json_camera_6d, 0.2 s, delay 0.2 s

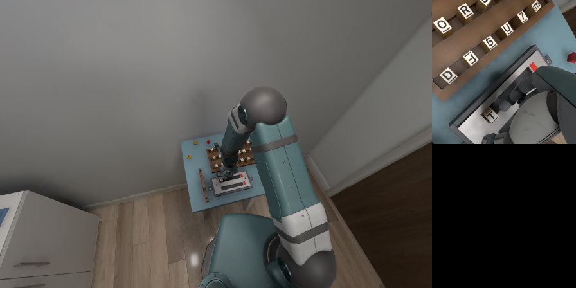R 32 173 892, -53 69 49, 78 17 60, 25, tips 15 19 125, 15 74 125, 6 43 70. Base. Head 14 56. Camera 899, 0 -56 -83
{"arm": {"position": [0.032, 0.173, 0.892], "rotation": [-0.335, -0.699, 0.632, 0.780, 0.171, 0.602], "gripper": 0.025, "thumb": [0.015, 0.019, 0.125], "index": [0.015, 0.074, 0.125], "middle": [0.006, 0.043, 0.070]}, "base": [0.000, 0.000, 0.000], "head": [0.251, 0.979]}

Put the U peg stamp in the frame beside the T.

{"arm": {"position": [0.051, 0.135, 0.882], "rotation": [-0.623, -0.667, 0.408, 0.621, -0.104, 0.777], "gripper": 0.022, "thumb": [0.015, 0.021, 0.125], "index": [0.015, 0.073, 0.125], "middle": [0.006, 0.043, 0.074]}, "base": [0.000, 0.000, 0.000], "head": [0.252, 0.979]}
